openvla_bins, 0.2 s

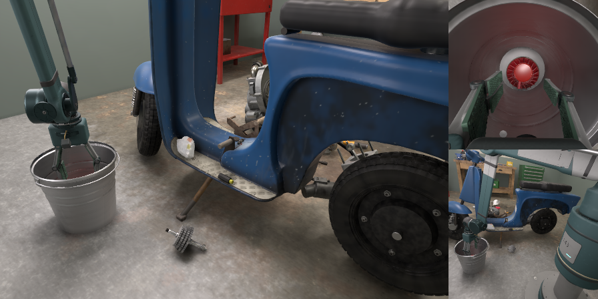R -527 91 1126, -2 87 49, 97 -11 23, 100. Camera 617, 2 -88 -47

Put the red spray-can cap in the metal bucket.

128 128 128 128 128 128 156
